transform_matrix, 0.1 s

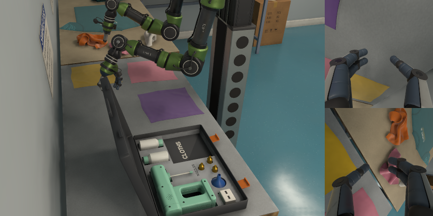R 490 -416 162, 12 -61 -79, -31 -78 55, 42, tips 0 -30 145, 12 29 146, -12 29 146. L 514 50 74, 2 -8 -100, 88 48 -2, 50, tips 0 34 145, 12 -33 147, -12 -33 147. Base. Camera 563 1454 884, -18 -81 -56, -98 22 0
right matrix: 0.942 -0.314 0.122 0.490 -0.180 -0.775 -0.606 -0.416 0.284 0.549 -0.786 0.162; gripper: 0.042; thumb: 0.000 -0.030 0.145; index: 0.012 0.029 0.146; middle: -0.012 0.029 0.146
left matrix: -0.483 0.875 0.023 0.514 0.872 0.483 -0.080 0.050 -0.081 -0.019 -0.997 0.074; gripper: 0.050; thumb: 0.000 0.034 0.145; index: 0.012 -0.033 0.147; middle: -0.012 -0.033 0.147
base: 0.000 0.000 0.000

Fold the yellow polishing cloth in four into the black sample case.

right matrix: 0.870 -0.489 0.058 0.507 -0.385 -0.750 -0.538 -0.405 0.307 0.446 -0.841 0.164
left matrix: -0.405 0.914 0.008 0.527 0.912 0.405 -0.070 0.007 -0.068 -0.021 -0.997 0.071; thumb: 0.000 0.035 0.145; middle: -0.012 -0.032 0.146
